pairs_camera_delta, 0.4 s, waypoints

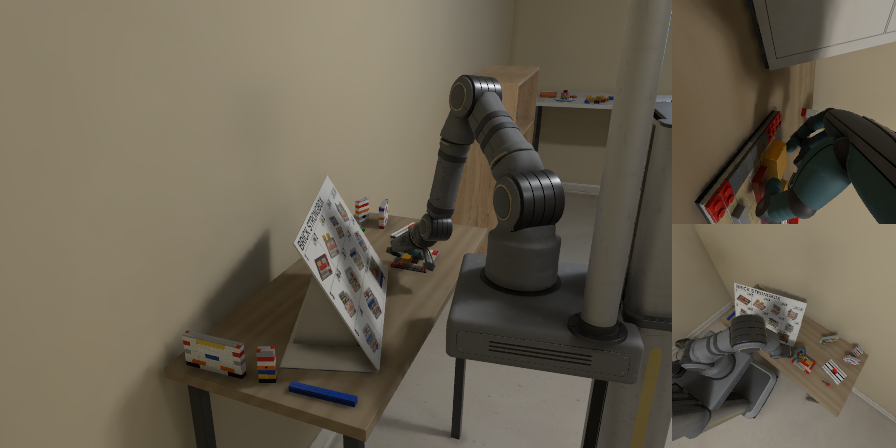R 191 89 1506, 31 44 84, -91 -13 40, 21, tips 13 15 90, 14 61 91, 5 36 61. Base. Camera 654, -3 -93 -37

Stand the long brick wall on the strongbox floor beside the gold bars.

position x=-1 y=-19 z=-8 rotation rx=+0.1 ry=+0.0 rz=+0.1 grip=-2 thumb thumb_x=+1 thumb_y=+1 thumb_z=+0 index index_x=+0 index_y=+0 index_z=+0 middle middle_x=+0 middle_y=+0 middle_z=+1
